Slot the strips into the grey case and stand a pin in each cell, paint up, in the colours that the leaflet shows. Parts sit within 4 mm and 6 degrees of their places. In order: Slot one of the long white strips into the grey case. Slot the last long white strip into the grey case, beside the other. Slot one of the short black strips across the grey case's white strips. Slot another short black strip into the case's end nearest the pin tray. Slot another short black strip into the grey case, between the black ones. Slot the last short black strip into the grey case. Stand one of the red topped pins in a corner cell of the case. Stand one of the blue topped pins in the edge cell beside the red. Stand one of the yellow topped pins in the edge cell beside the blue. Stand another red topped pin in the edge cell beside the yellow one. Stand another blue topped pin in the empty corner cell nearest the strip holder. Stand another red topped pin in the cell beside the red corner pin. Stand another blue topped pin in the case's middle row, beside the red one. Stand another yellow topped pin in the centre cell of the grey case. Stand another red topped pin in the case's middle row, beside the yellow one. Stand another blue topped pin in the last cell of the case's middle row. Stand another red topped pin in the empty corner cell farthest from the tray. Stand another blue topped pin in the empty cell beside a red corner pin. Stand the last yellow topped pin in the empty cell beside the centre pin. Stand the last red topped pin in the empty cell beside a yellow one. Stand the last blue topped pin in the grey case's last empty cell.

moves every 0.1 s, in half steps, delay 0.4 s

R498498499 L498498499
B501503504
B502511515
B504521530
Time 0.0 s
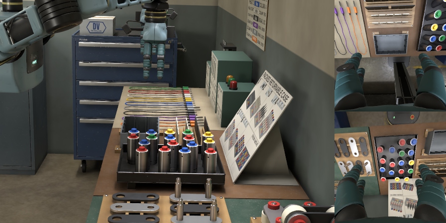C515 R493571622500600500502500600112t519434631i519566631m481566631r481434631e436528572 L487569710500600500498500400112t519566631i519434631m481434631r481566631e436526767

L498502514 B506531545
R497498516 B507539556
B507545564
B507548569
B508549570
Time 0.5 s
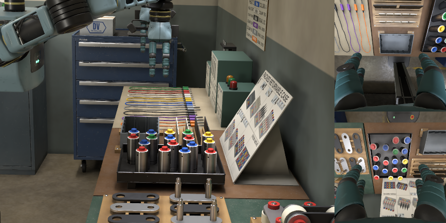C515 R498571639500600500494500600112t519434631i519566631m481566631r481434631e446528587 L484568727500600501506501400112t519566631i519434631m481434631r481566631e430526781

B508547568
B507543563
B506538554
L498498493 B505530542
B503519528
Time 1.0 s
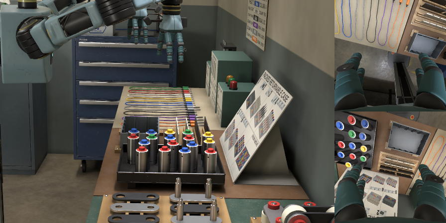C515 R504571701500600500469500595112t519434631i519566631m481566631r481434631e467528634 L468569782500600500532500405112t519566631i519434631m481434631r481566631e402526818

B502508513
hold
hold
hold
hold
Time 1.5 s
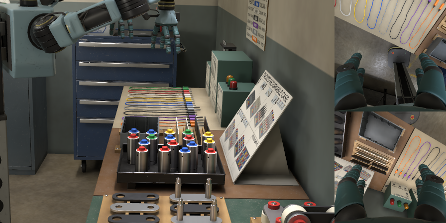C515 R500571733500600499456501590112t519434631i519566631m481566631r481434631e473528661 L454569809500600500545500410112t519566631i519434631m481434631r481566631e384526835

hold
hold
hold
hold
hold
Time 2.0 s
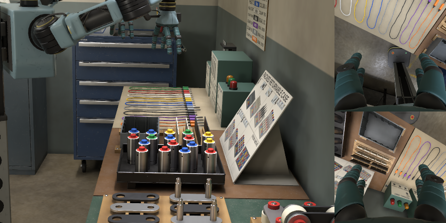C515 R500571733500600500456500590112t519434631i519566631m481566631r481434631e474528662 L454569808500600500544500410112t519566631i519434631m481434631r481566631e384526835

hold
hold
R501516488500486500500t500509500i500491500m500491500r500509500
R508540473500470500500t500512500i500488500m500488500r500512500
R517576455500452500500t500511500i500489500m500489500r500511500
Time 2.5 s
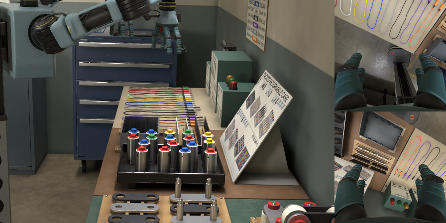C515 R501571732500600500456500590112t519434631i519566631m481566631r481434631e474528662 L455569808500600500544500410112t519566631i519434631m481434631r481566631e384526835

R523604442500438500500t500511499i500490499m500490499r500510499
R525622436500432500500t500511500i500489500m500489500r500511500
R526630435501428498500t500511500i500489500m500489500r500511500
R525632436501428498500t500512500i500488500m500488500r500512500
R523632436500428500500t500512500i500489500m500489500r500511500
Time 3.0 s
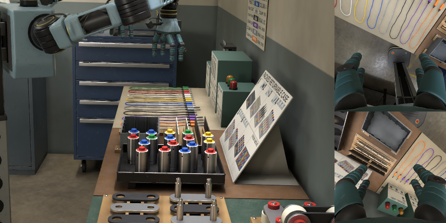C515 R503583726500600500435500576088t519449631i519553631m481553631r481447631e475534655 L454569808500600500544500410112t519566631i519434631m481434631r481566631e384526835

R523630436500430500500t500512500i500489500m500489500r500511500e494548465
R524628438500432500500t500512500i500488500m500488500r500512500e493540473
R520610445501440498500t500512500i500488500m500488500r500512500
R516586459501452498500t500512500i500488500m500488500r500512500
R508550473501472498500t500506500i500488500m500488500r500512500
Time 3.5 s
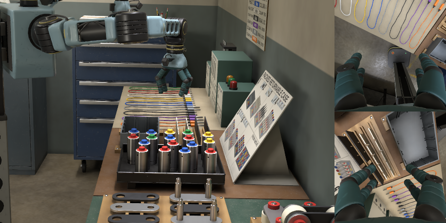C515 R509612712499600500405499530053t519467631i519536631m481536631r481464631e474547645 L455569808500600500544500410112t519566631i519434631m481434631r481566631e384526835

Rt500504500i500494500m500494500r500506500
Ri500498499m500498499r500502499
Rt500506498i500493497m500493497r500507497
Rt500501500i500497500m500497500r500503500
Rt500499500
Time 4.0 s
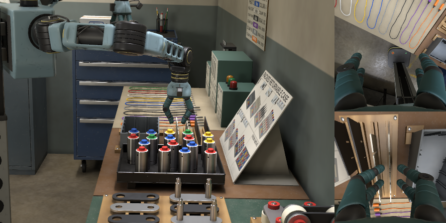C515 R513630704499600500400499498022t519482631i519520632m481520632r481480632e473553642 L455569807500600500544500410112t519566631i519434631m481434631r481566631e384526835

Ri500501501m500501501r500499501
hold
hold
hold
R498516501t500505500i500495500m500495500r500505500
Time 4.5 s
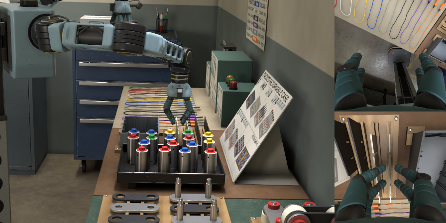C515 R513630704500600500400500499018t519483631i519517631m481517631r481483631e473553642 L455569807500600500544500410112t519566631i519434631m481434631r481566631e384526835

R498532501500498500500
R498538501t500505500i500495500m500495500r500505500
R498530499t500505500i500495500m500495500r500505500
R498518499t500505500i500495500m500495500r500505500
Rt500505500i500495500m500495500r500505500
Rt500505500i500495500m500495500r500505500
Rt500502499i500496498m500496498r500504498
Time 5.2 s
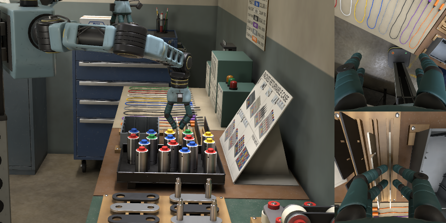C515 R513635704499600500400499498006t519489631i519511631m481511631r481489631e474555643 L455569808500600500544500410112t519566631i519434631m481434631r481566631e384526835

Rt500506496i500489494m500489494r500510494
R498496499t500511494i500482490m500482490r500517491
R498476499t500512494i500482490m500482490r500518490
R494448500
R475420499m500483491
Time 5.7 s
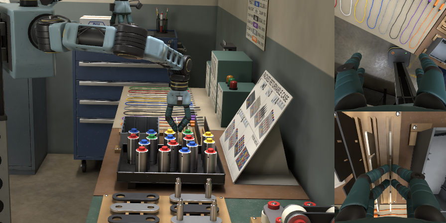C515 R513636704499600500400499498000t519493631i519508631m481508631r481492631e474555643 L454569808500600500544500410112t519566631i519434631m481434631r481566631e384526835

R451404498r500517491
R413420497498500499500
R380448496
R359476496496500501500e474490461
R356492495
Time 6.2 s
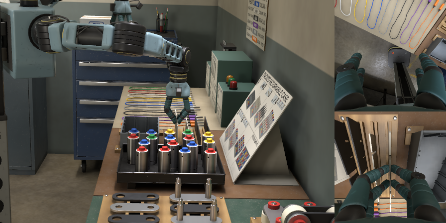C515 R509625704500600500400500498000t519493630i519507630m481507630r481493630e472552639 L455569808500600500544500410112t519566631i519434631m481434631r481566631e384526835

R374506496495500503500
R403512497
R442512498
hold
R490502499
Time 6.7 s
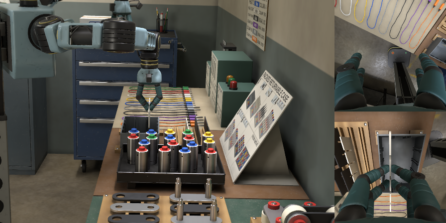C515 R482618703502600498400502498000t519493630i519507630m481507630r481493630e466550630 L454569807500600500544500410112t519566631i519434631m481434631r481566631e384526835

R496500501499500502500
hold
hold
R498508499
R498514501
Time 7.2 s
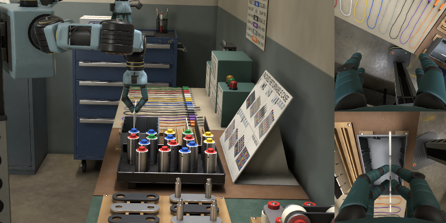C515 R475620703500600497400500498000t519493630i519507630m481507630r481493630e465551630 L455569807500600500544500410112t519566631i519434631m481434631r481566631e384526835

R496516505498500499500
R496512507
R496516505502500501500
R498528499506500500500
R497554495
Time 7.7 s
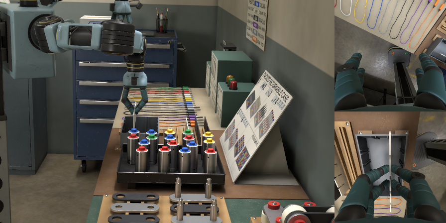C515 R475622703500600497400500498000t519493630i519507630m481507630r481493630e466551631 L455569807500600500544500410112t519566631i519434631m481434631r481566631e384526835

R498574493506500500500
R497570495
R497552497
R496526499
hold
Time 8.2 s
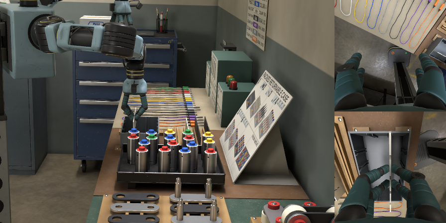C515 R475631703500600499400500498000t519493630i519507630m481507630r481493630e467554631 L454569807500600500544500410112t519566631i519434631m481434631r481566631e384526835

hold
hold
R498500499t500506497i500491496m500491496r500509496
R498502499t500501500i500501500m500501500r500501500
Rt500498500i500502500m500502500r500498500
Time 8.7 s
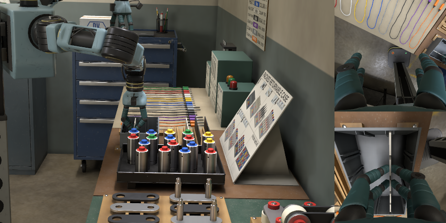C515 R475638703500600500400500498000t519493630i519507630m481507630r481493630e467556632 L455569808500600500544500410112t519566631i519434631m481434631r481566631e384526835

Rt500496500i500504500m500504500r500496500
R498500499t500492500i500508500m500508500r500492500
R498492499t500491500r500492500
R498472501t500495500
R500450500e495480496
R508420500r500499500
R527400502
R566420501
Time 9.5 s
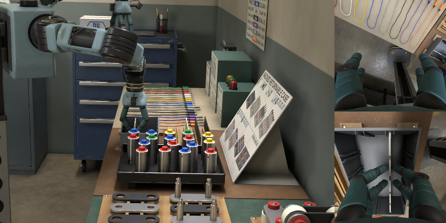C515 R475637703500600500400500498015t519484631i519515631m481515631r481485631e467556631 L455569808500600500544500410112t519566631i519434631m481434631r481566631e384526835

R608458502
R634494504
R643516502e533494551
R641528502
R637534501
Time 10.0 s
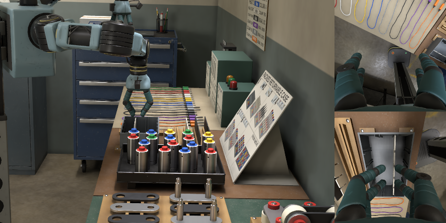C515 R482621703500600501400500498017t519483631i519517631m481517631r481483631e466551630 L454569807500600500544500410112t519566631i519434631m481434631r481566631e384525835

R615534500
R585534500
R548524500
R521512500
hold
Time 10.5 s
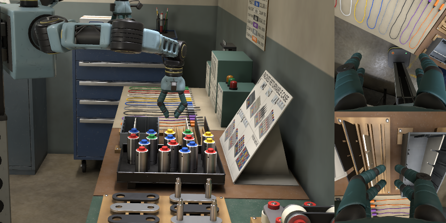C515 R513626704498600500400498498017t519483631i519517631m481517631r481483631e473552643 L455569807500600500544500410112t519566631i519434631m481434631r481566631e384526835

hold
hold
R500516500t500504500i500496500m500496500r500504500
R500534500
R500540500i500496500m500496500r500504500
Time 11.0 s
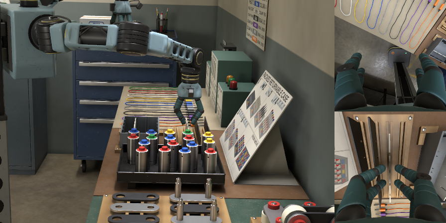C515 R522630704499600500400499498017t519483631i519517631m481517631r481483631e475553646 L455569807500600500544500410112t519566631i519434631m481434631r481566631e384526835

R498532501t500504500i500496500m500496500r500504500
R498518501i500496500m500496500r500504500
Rt500504500i500496500m500496500r500504500
R496500499t500504500i500496500m500496500r500504500
Rt500504500i500496500m500496500r500504500
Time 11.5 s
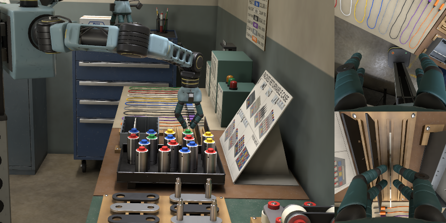C515 R522635704499600500400499498009t519487631i519513631m481513631r481487631e476555648 L455569808500600500544500410112t519566631i519434631m481434631r481566631e384526835

Rt500499500i500498500m500498500r500504500
R498494499t500502499i500496498m500496498r500504498
R498476499t500507497i500489495m500489495r500511495
R494450498t500512495i500483491m500482491r500517491
R477420500t500512494i500482490m500482490r500518490
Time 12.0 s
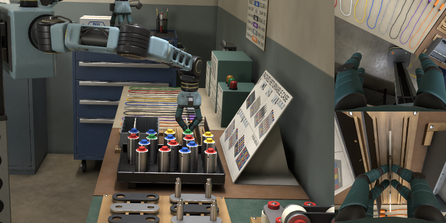C515 R522637704500600500400500498000t519492631i519509631m481508631r481491631e476556648 L455569808500600500544500410112t519566631i519434631m481434631r481566631e384526835

R452404499
R415420498498500499500t500510495i500483491
R382446497e473480450
R359474496496500501500e471488450
R357490496495500503500e474494459
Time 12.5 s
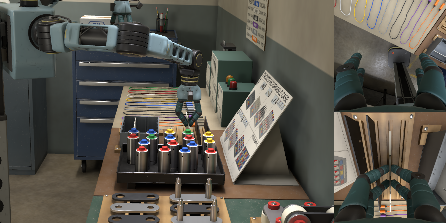C515 R520627704500600501400500498000t519493630i519507630m481507631r481493630e474552643 L455569807500600500544500410112t519566631i519434631m481434631r481566631e384526835

R378504497
R411514499497500503500
R448512499
R475508499
hold
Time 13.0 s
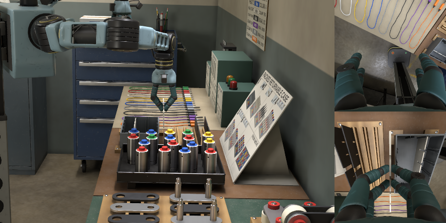C515 R494618703502600498400502498000t519493630i519507630m481507630r481493630e467549633 L454569807500600500544500410112t519566631i519434631m481434631r481566631e384526835

R494500498499500502500
hold
R498500499
R498508501
R495516503498500499500
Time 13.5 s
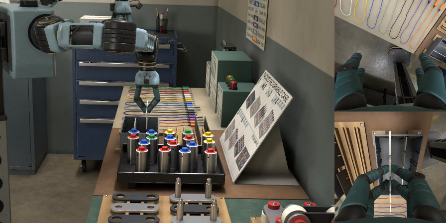C515 R485620703501600497400500498000t519493630i519507630m481507630r481493630e467550632 L455569808500600500544500410112t519566631i519434631m481434631r481566631e384526835

R496516505
R496512507
R497516503502500501500
R498526499506500500500
R499554496506500500500
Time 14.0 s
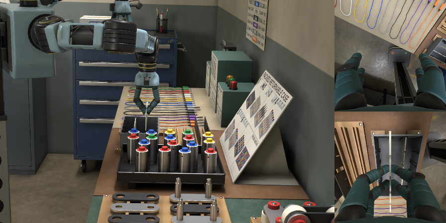C515 R485622703500600497400500498000t519493630i519507630m481507630r481493630e468551633 L455569807500600500544500410112t519566631i519434631m481434631r481566631e384526835

R498574493506500500500
R497570495
R497550497
R496526499
hold
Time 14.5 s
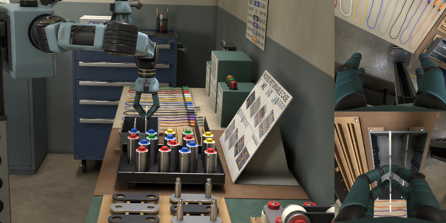C515 R485629704500600499400500498000t519493630i519507630m481507630r481493630e468553633 L454569807500600500544500410112t519566631i519434631m481434631r481566631e384526835

R496502499
hold
hold
R496500499t500505498i500491496m500491496r500509496
R496502499t500499500i500499500m500500501r500499500
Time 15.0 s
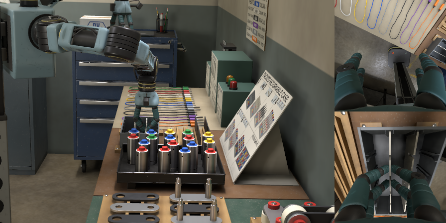C515 R485638703500600500400500498000t519493630i519507630m481507630r481493630e468556634 L455569807500600500544500410112t519566631i519434631m481434631r481566631e384526835

Rt500498500i500502500m500502500r500498500
Rt500496500i500504500m500504500r500496500
R498500499t500493500i500509500m500509500r500493500
R500492500t500492500r500492500
R499470502t500495500r500495500
R499446502e495478494
R507416504
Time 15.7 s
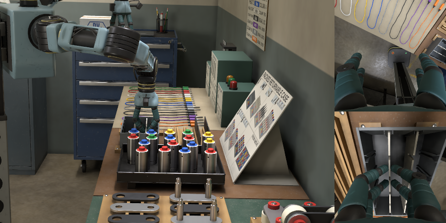C515 R485638703500600500400500498007t519488631i519511631m481511631r481488631e468556634 L455569808500600500544500410112t519566631i519434631m481434631r481566631e384526835

R524402509
R564428525
R604468543
R630502555
R637518557e547504601
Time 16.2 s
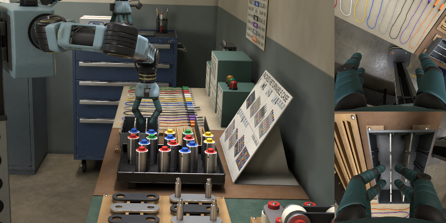C515 R487626704500600500400500498018t519483631i519517631m481517631r481483631e467552632 L454569807500600500544500410112t519566631i519434631m481434631r481566631e384526835

R638524555e543510610
R633526552e535516616
R608528544
R580530534
R544522519
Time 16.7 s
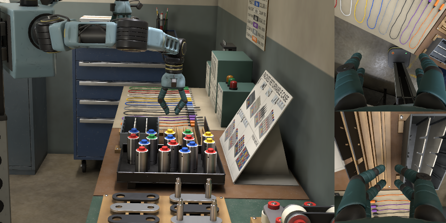C515 R513624714498600500400498498018t519483631i519517631m481517631r481483631e477551650 L455569808500600500544500410112t519566631i519434631m481434631r481566631e384526835

hold
hold
hold
hold
R501516498t500504500i500496500m500495500r500504500
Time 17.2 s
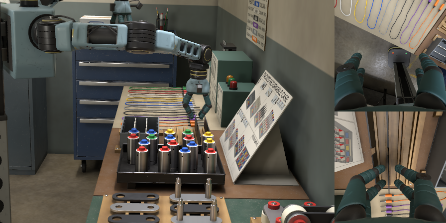C515 R530630721499600500400499498018t519483631i519517631m481517631r481483631e480555666 L455569808500600500544500410112t519566631i519434631m481434631r481566631e384526835

R502534499
R501538498i500496500m500495500r500504500
R498532499t500504500i500496500m500495500r500504500
R498518499i500496500m500495500r500504500
R496508499t500504500i500496500m500495500r500504500
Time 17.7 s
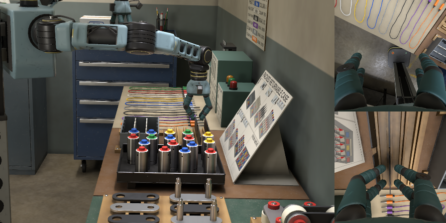C515 R531632721500600500400500498012t519486631i519514631m481514631r481485631e480556667 L454569808500600500544500410112t519566631i519434631m481434631r481566631e384526835

Rt500504500i500496500m500495500r500504500
Rt500504500i500496500m500496500r500505500
Rt500499500i500496500m500500499r500499500
R498494499t500502499i500497498m500494497r500504498
R498472499t500507497i500490495m500487494r500511495
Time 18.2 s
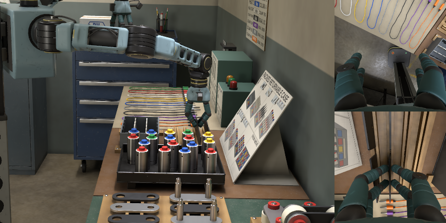C515 R531637721500600500400500498002t519491631i519509631m481508631r481490631e480558668 L454569808500600500544500410112t519566631i519434631m481434631r481566631e384526835

R496442499t500512495i500484492m500481491r500519491
R484414499500488500500t500512494i500483491m500481490r500520490
R468404501500472500500r500519490
R447424503500450500500
R428456504500432500500
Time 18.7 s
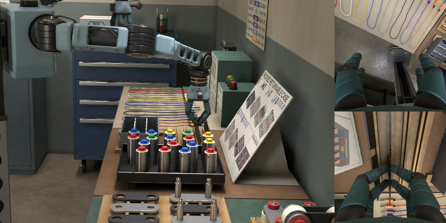C515 R530631721500600500400500498000t519492630i519506630m481506631r481492631e480556667 L455569808500600500544500410112t519566631i519434631m481434631r481566631e384526835

R417480505499420502500
R413492506499414502500
R411494505499414502500
R409496505499414502500e493492475
R409498505498414499500e494492479
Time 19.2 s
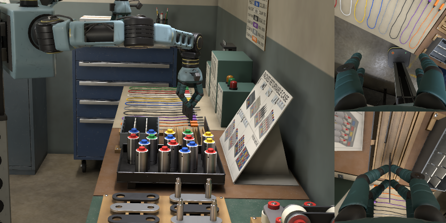C515 R519619722501600500408501461000t519493630i519506630m481506631r481492631e478550658 L454569808500600500544500410112t519566631i519434631m481434631r481566631e384526835

R411498505499412498500e494492484
R411500505497412497500
R413502506497416497500
R424508505497428497500
R439514503499442498500
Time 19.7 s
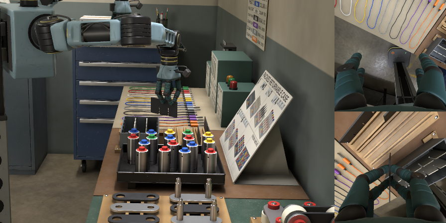C515 R500618723502600500451501413000t519493630i519506630m481506631r481492631e477548651 L455569808500600500544500410112t519566631i519434631m481434631r481566631e384526835

R462512501501464498500
hold
hold
hold
hold
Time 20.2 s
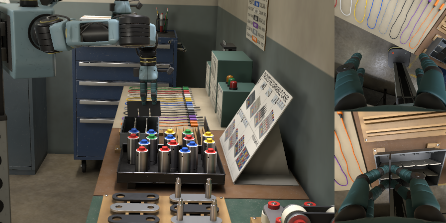C515 R485620724505600500500500400000t519493630i519506630m481506631r481492631e476548650 L454569808500600500544500410112t519566631i519434631m481434631r481566631e384526835

hold
R496508499
R496516499499498502500
R494516498
R494512500
R496516499501498504500
R500528500500500508500
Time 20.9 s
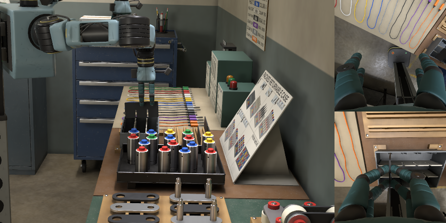C515 R485621724505600500502500400000t519493630i519506630m481506631r481492631e476549650 L454569808500600500544500410112t519566631i519434631m481434631r481566631e384526835

R502554499500500508500
R502576499500500506500
R501572496501500504500
R499550498e505518512
R499526498e502506507
